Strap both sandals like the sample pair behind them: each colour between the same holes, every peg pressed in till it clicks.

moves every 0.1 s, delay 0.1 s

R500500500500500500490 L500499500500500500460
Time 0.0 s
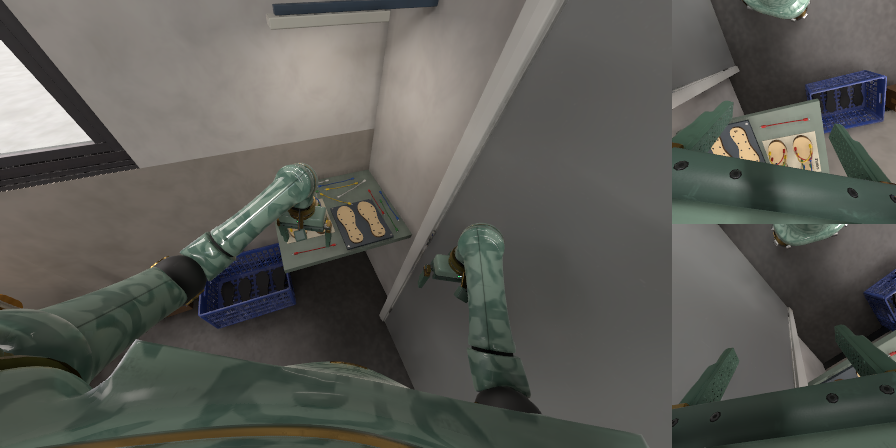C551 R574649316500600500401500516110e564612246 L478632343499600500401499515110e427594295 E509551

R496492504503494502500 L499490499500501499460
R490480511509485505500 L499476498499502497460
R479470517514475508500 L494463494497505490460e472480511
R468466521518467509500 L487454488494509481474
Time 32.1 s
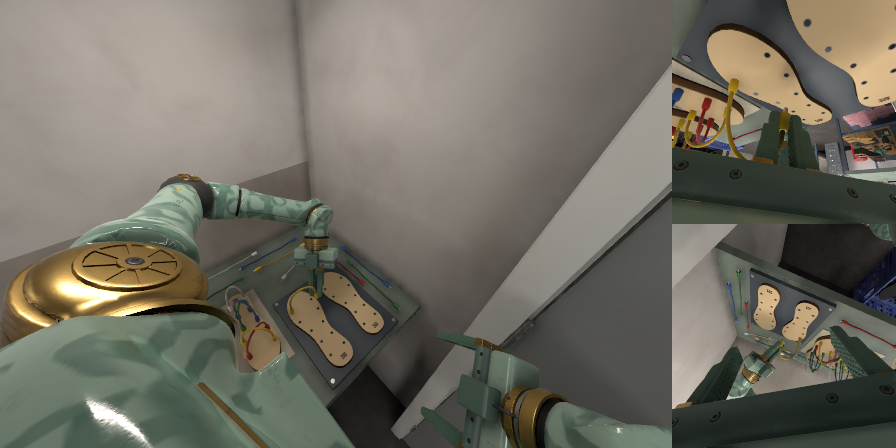C539 R539601283469576557462545420100e601588203 L484636340498583444599494487011e427559343 E546539

L500520500500495503500
L499513500
hold
hold
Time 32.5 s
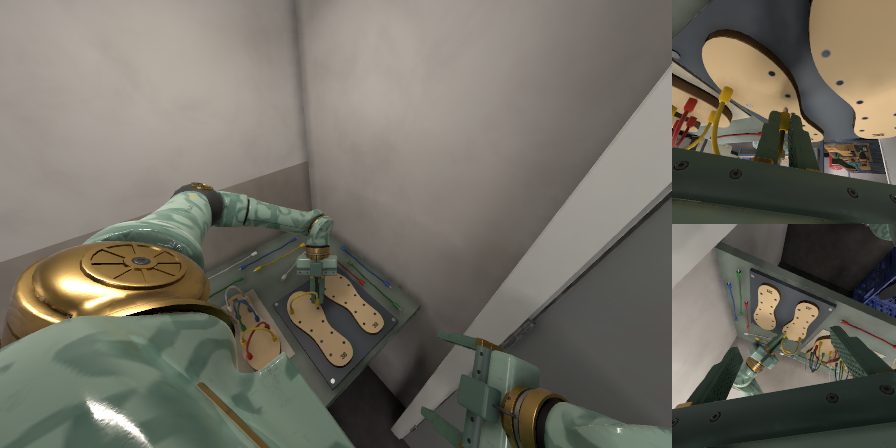C539 R539601283469576557462545420100e601588203 L484644340498582443600502500011e430563343 E546539

L500499499
L500500499
L500505500499500500500
L500510500
L500510500499500500500
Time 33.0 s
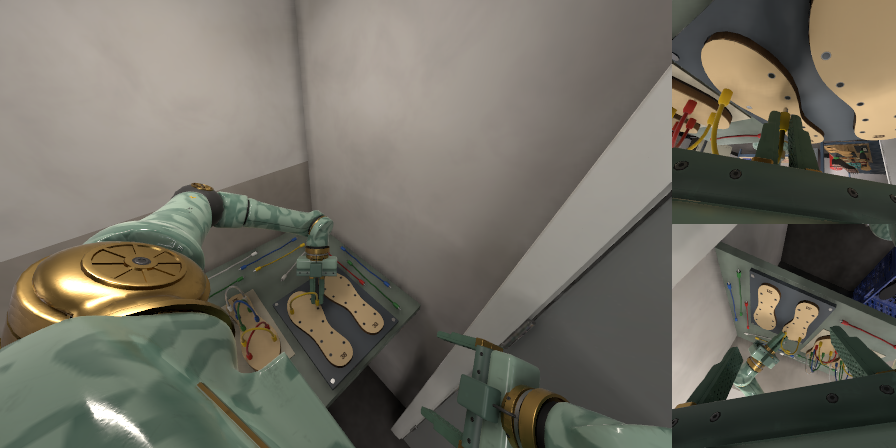C539 R539601283469576557462545420100e601588203 L484645340498582443600502500011e431563343 E546539

L500507500
L500504500
L500503499
L500503499
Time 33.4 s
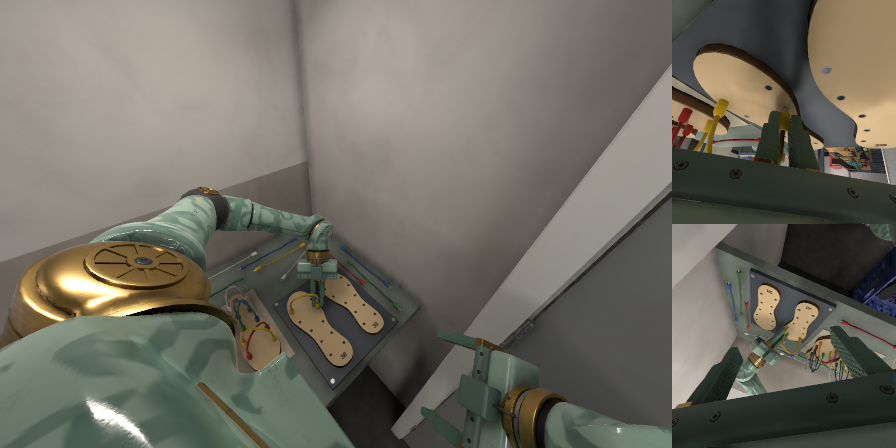C539 R539601283469576557462545420100e601588203 L484648340498581442600502500011e432565343 E546539

hold
hold
hold
L500505499
L500508499
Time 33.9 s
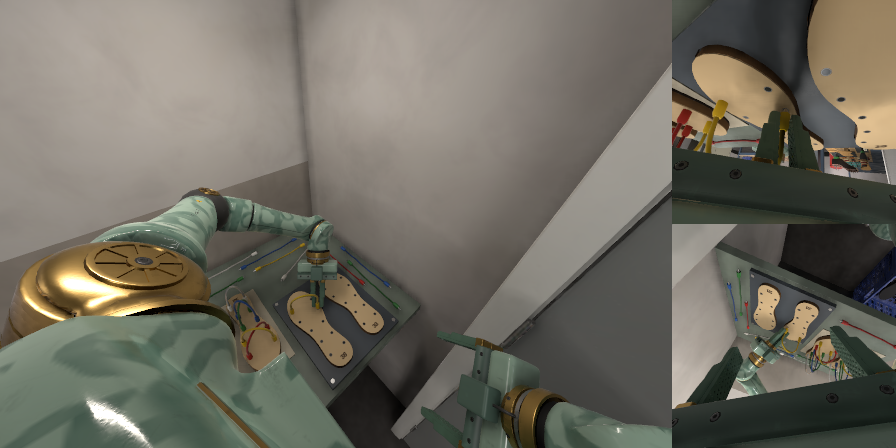C539 R539601283469576557462545420100e601588203 L484649340498581442600502500011e432565343 E546539

L500510498
L500512498
L500510498
hold
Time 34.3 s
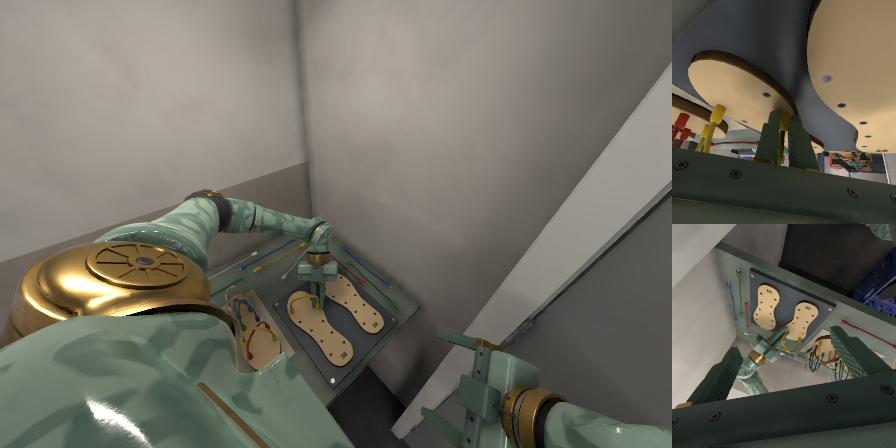C539 R539601283469576558462545420100e601588203 L484650340498581441600502500011e433567343 E546539

hold
L499505499
L499502499501500500510
L499501499501500500508
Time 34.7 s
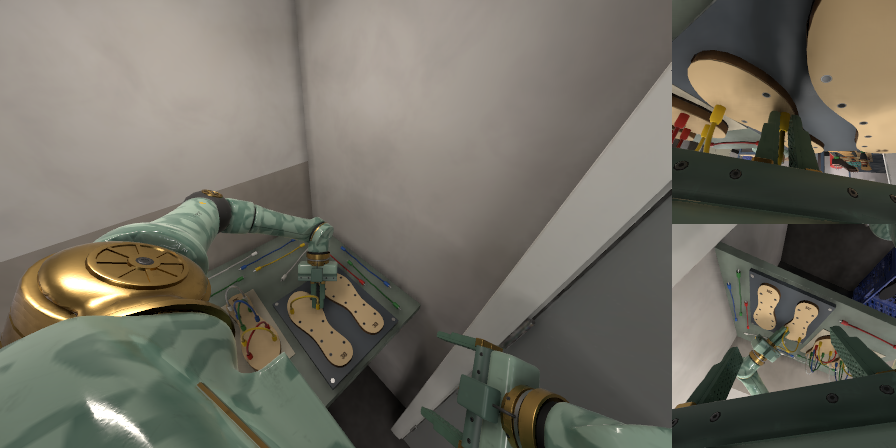C539 R539601283469576558462545420100e601588203 L484650340498581441600502500011e433567343 E546539

hold
L500500499
L500498500
L500490507
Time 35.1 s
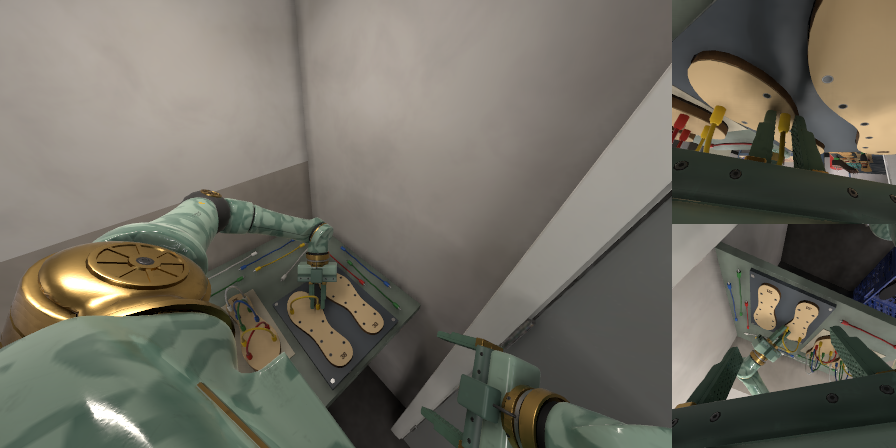C539 R539601283469576557462545420100e601588203 L484651340498581442600502500019e433566343 E546539

L500479514
L500469517499504499500
L498462515498509497507
L493457506496520494500
